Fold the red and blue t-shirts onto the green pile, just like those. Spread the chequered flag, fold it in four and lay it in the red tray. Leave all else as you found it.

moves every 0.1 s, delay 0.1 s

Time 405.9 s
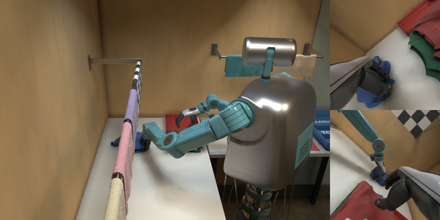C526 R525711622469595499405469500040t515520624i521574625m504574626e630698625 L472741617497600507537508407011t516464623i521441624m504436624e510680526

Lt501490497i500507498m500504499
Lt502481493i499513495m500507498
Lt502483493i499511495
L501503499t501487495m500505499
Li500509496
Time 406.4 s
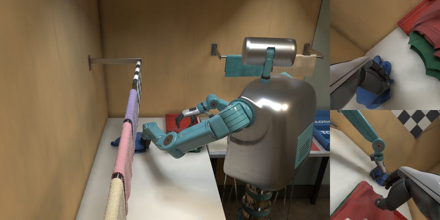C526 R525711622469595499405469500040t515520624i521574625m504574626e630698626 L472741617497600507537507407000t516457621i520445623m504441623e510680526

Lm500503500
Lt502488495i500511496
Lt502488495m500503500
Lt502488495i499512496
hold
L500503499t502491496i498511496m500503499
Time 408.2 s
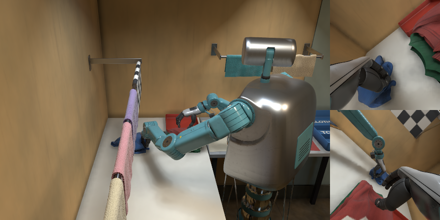C526 R527710623472596500404472500040t515520624i521574625m504574626e630697627 L473737615497600506540507408000t514450620i522448624m504445624e508680521

R509491506500500496500 L507480488500495500500t502509504i499498501m500499501
R506494504 L505488491t502507504i499501501m499502501
Lt501505504i499503501
L500500500t501501502m500504501
Lt501499500i499503499m500501500
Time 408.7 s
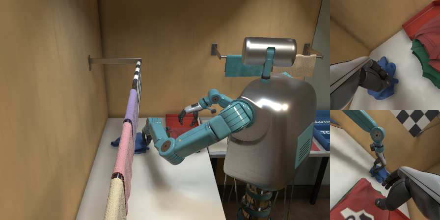C526 R530707625475597500403475500040t515520624i521574625m504574626e630696629 L475731610497600506544507411000t514457624i522447626m504446625e507681516

L500500500t502497498i499504498
L499500499500501500500t502499499i500498500m500499499
L497499499500503500500t502501500i500496500m500498500
L496499499499506500500t502507500i500496499m500494501
L495499499499507500500t501503500i500495500m500498501
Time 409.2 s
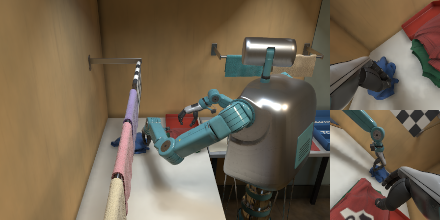C526 R530707625476597500403476500040t515520624i521574625m504574626e630696629 L474731610497600506542507410000t514459624i521449626m504447625e506680516

L495499499499508499500t501507500i500490499m500494500
L494499499499509499500t500502500i500494500m500498500
L493500500499510500500t500507500i500492500m500493500
L493503501499510500500t500503500i500497500m500497500
L493506503499510500500t500508500i500492500m500493500
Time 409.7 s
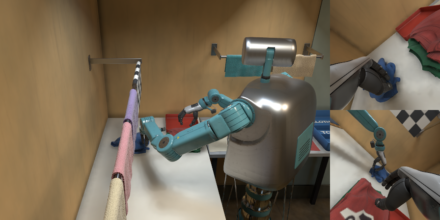C526 R530707625476597500403476500040t515520624i521574625m504574626e630696629 L471730610498600505526505404013t515467624i521439625m504439625e504676519

L494509503499509499500t500503500i500497500m500498500
L495511502500506500500t500507500i500493500m500493500
L497512502500504500500t500506500i500494500m500494500
L498511501
L499508501
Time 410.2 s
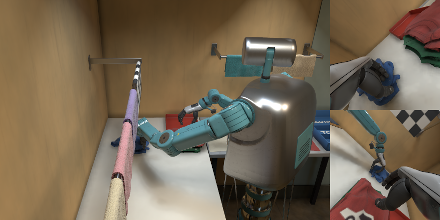C526 R530707625476597500403476500040t515520624i521574625m504574626e630696629 L469736611500600504514504401030t515476624i521430625m504430625e505675525

hold
hold
hold
hold
L500502500
L500504500
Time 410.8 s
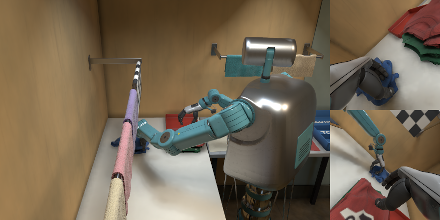C526 R530707625476597500403476500040t515520624i521574625m504574626e630696629 L468737611499600504514504401033t515477624i521429625m504429625e506675525

L500506500
L500506500
L500506500
L500506500
L500507500499501500500m501499500
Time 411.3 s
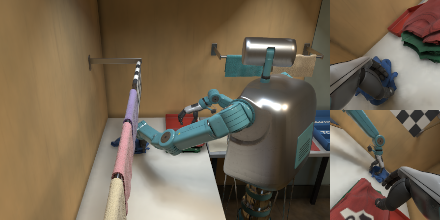C526 R530707625476597500403476500040t515520624i521574625m504574626e630696629 L468740611499600504514504401033t515477624i521429625m504429625e507676526

L500507500
L500500500500500500500
Lm500497501
hold
Lm500497501
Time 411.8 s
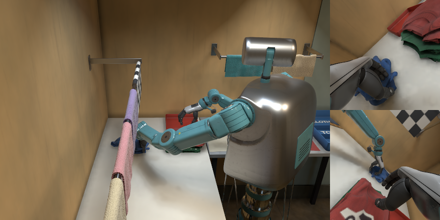C526 R530707625476597500403476500040t515520624i521574625m504574626e630696629 L468740611499600504514504401033t515477624i521429625m505430625e507676527

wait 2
Lm500498501
L501501500m499498502
L501502500
L500503499
L500503499499500499500t501498500i500501500m500501500
hold
L500503499t501492498i500504499m500503499
L500504499t500499500i500502500m500502500
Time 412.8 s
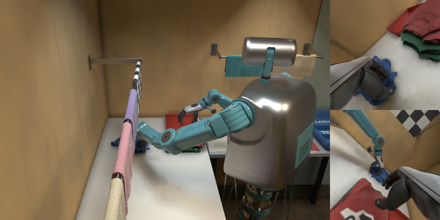C526 R530707625475597500403475500040t515520624i521574625m504574626e630696629 L468740611500600504514504401032t515476624i521429625m504429625e507676527

Lt500495499i500502500
Lt501491498i500506499m501503499
Lt501483495i500510497m501506498
Lt502480493i500514496m500508498
L501503499t501485495
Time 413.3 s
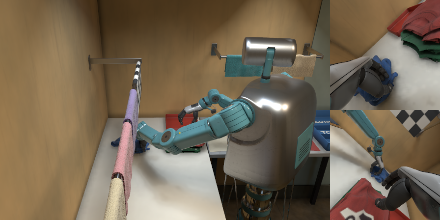C526 R530707625476597500403476500040t515520624i521574625m504574626e630696629 L468741611500600504514504401009t516461621i521438623m505435623e507676528

Lt500494498i500505499m500504500
L500503499t500498500i500503500
Lt500502501i500501500m500501501
L500504499t499504502i500499501
Lt499506503i500497502m500500502
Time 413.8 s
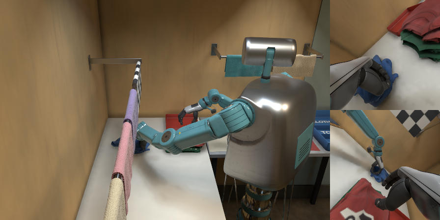C526 R530707625475597500403475500040t515520624i521574625m504574626e630696629 L468741611500600504514504401001t516457620i521442623m504439623e507676528

hold
Li500498501
Lt500500501i499500500m500501501
Lt501494498i500504499m500503500
Lt501487495i500508497m500505499
L501504498t502482492i500511496m500507498
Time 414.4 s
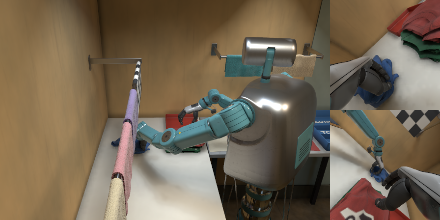C526 R530707625475597500403475500040t515520624i521574625m504574626e630696629 L468741612499600504514504401005t516461623i521442624m504440624e507676528

Lt502484493i499510496
Lt502489495
Lt502489495m500504499
Li499510496
L500504498t503488495
Lm501504499
hold
Li500511496m501505499
hold
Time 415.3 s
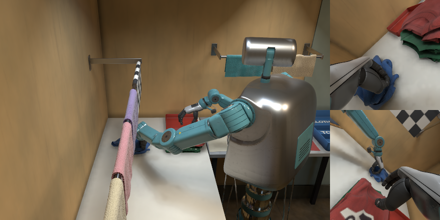C526 R530707625475597500403475500040t515520624i521574625m504574626e630696629 L468741612499600504514504401000t515453620i520445623m504444623e507676528

hold
Lt502487494i499512495m500505498
hold
L500503498
R500499501 L501500498499499500500
R501498501500500499500 L501496497500498500500
R503497502 L502491497500497500500
R504496503500500499500 L503485496501495500500t503486494m500505498
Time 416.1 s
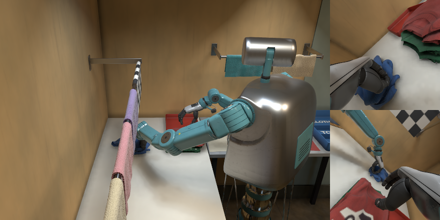C526 R530706625476597500403476500040t515520624i521574625m504574626e630696630 L469740611499600504516504401000t515453620i520445624m504445623e507676526

R505495504500500498500 L506481496501493500500
R506494504500500497500 L507480494501492500500m500504499
R506494504500500497500 L509481493501491500500i500513495m500503499
R506495505500500497500 L510482492502491500500
R506495505 L513482491502491501500t504486494m500503499
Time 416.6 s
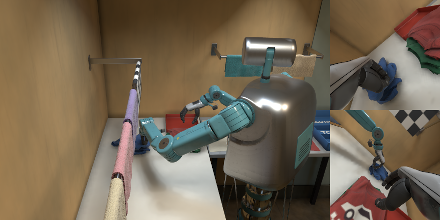C526 R533704627480598500402480500040t515520624i521574625m504574626e630694632 L472730608498600505529506404000t514452620i521445624m504448623e504677516

R506495505500500497500 L515484489501490501500m501503499
R506495505500500497500 L517485488501490500500i499514494
R505495505 L515488489501492500500t500507504i500501501m500499503
R503497503500500499500 L509494494t500506504i500502501m499501502
L503498498i500504501
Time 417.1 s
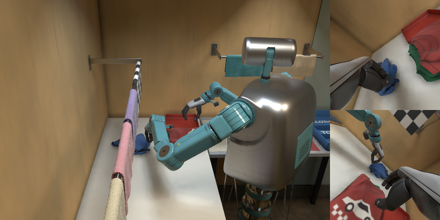C526 R536701630484599500401484500040t515520624i521574625m504574626e630692635 L480722602496600507544509410000t515455623i521444626m504448625e505681506

Lt500501500i500503499m500501500
Lt501495498i499505498m501502499
R500500500 Lt501496498
Lt501497500i500503499
L500500502500499500500t500499500i500502499m499500500
L499500503500497500500t500503500i500499499m500497500
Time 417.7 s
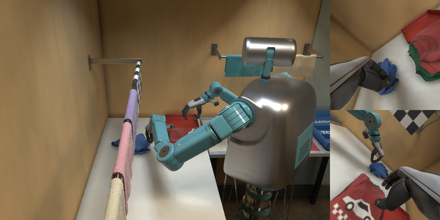C526 R536701630484599500401484500040t515520624i521574625m504574626e630692635 L480722602496600507543508410000t515456624i521446626m505449625e505680506

L498499506500496500500t500508500i500496500m500493500
L498499508501495500500t500505500i500499500m500496500
L497498510501493501500t500508500i500494500m500493500
L497499512500491501500t500504500i500497500m500497500
L496499513500491500500t500508500i500492500m500492500
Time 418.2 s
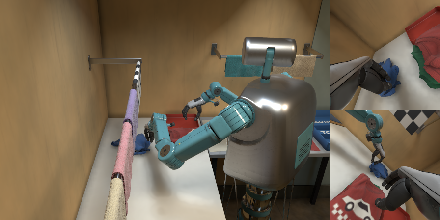C526 R536701630484599500401484500040t515520624i521574625m504574626e630692635 L479722606495600508551509414004t515463624i521443625m504443625e506681510

L496500513501491500500t500503500i500497500m500497500
L496499513501490500500t500507500i500493500m500493500
L496500513501490501500t500503500i500497500m500497500
L496500513500490501500t500508500i500492500m500492500
L496501513500491501500t500503500i500497500m500497500
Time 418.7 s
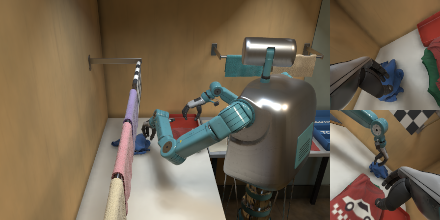C526 R536701630484599500401484500040t515520624i521574625m504574626e630692635 L476721613493599508566510426022t515472624i521434625m504434625e510682521

L496502514501491501500t501508500i500493500m500493500
L496503514501490501500t501503500i500498500m500498500
L497504514500490501500t500508500i500493500m500493500
L497505513500490500500t500503500i500497500m500497500
L497506511501491500500t500508500i500493500m500493500
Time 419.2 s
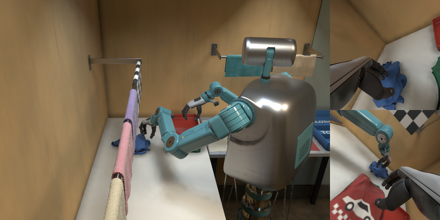C526 R536701630484599500401484500040t515520624i521574625m504574626e630692635 L474723620491599507577511437036t515479624i521427625m504427625e513682529

L496507509501491501500t500503500i500498500m500498500
L497510506500494501500t500507500i500493500m500493500
L498513504t500502500i500497500m500498500
L498515503500499500500t500507500i500493500m500493500
L499515502t500508500i500493500m500492500
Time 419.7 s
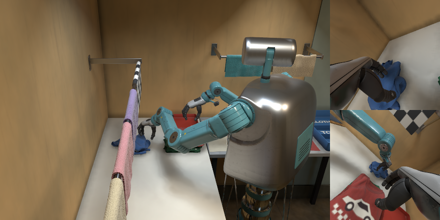C526 R536701630484599500401484500040t515520624i521574625m504574626e630692635 L473728624490599506584512447053t515487624i521419625m504419625e517681537

L500512501m500493500
L499508500
L499504500
hold
hold
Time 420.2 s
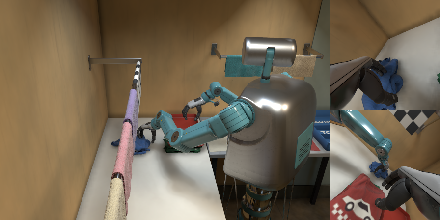C526 R536701630484599500401484500040t515520624i521574625m504574626e630692635 L472733625490599506584512447067t515494624i521412625m504412625e518681538

hold
L500502500
L500504500
L500506500
L501506500
L501506499
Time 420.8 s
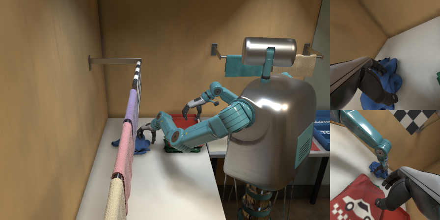C526 R536701630484599500401484500040t515520624i521574625m504574626e630692635 L472735625490599506584512447067t515495624i521412625m504412625e519681539

L500506500
L500506500
L500506501
L500506500500500501500
L500506500
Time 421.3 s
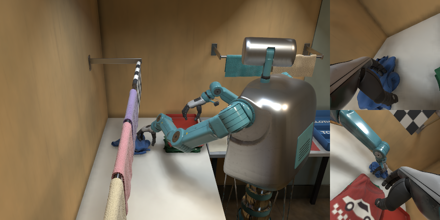C526 R536701630484599500401484500040t515520624i521574625m504574626e630692635 L473738625490599506584512447067t515495624i521412625m504412625e520682539

L500507499
L500507499m500500501
L500506500
L500506500
L500506500i500499500m500501500
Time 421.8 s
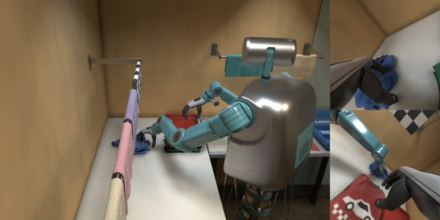C526 R536701630484599500401484500040t515520624i521574625m504574626e630692635 L473740625489599507584513447068t515495624i521412625m504411625e521682540

L500500500500500500500
hold
hold
hold
L500501500500500499500
hold
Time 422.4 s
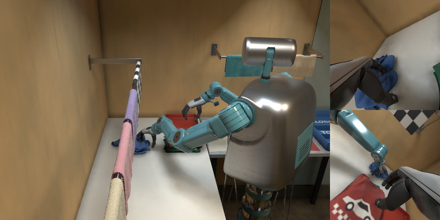C526 R536701630484599500401484500040t515520624i521574625m504574626e630692635 L473740625488599507584514447068t515495624i521412625m504411625e521682540

Lm501501500
Lt500496500i500504500m500504500
Lt500495500i500503500m500501500
Lt501486500i500508500m500504500
Lt500497500i500502500m500501500
Lt500492500i500507500m500505500
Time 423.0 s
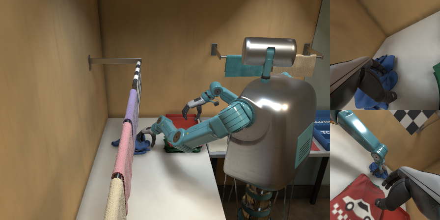C526 R536701630484599500401484500040t515520624i521574625m504574626e630692635 L473740625489599507584513447056t515486624i521417625m504414625e521682540

Lt500502500i500502500m500503500
Lt500501500i500502500m500505500
hold
Lt500497500i500504500
Lt500497500m500505500
hold
Lt499500500i500501500m500500501
Lt500494500i500504500m500501500
Lt500499500i500501500m500503500
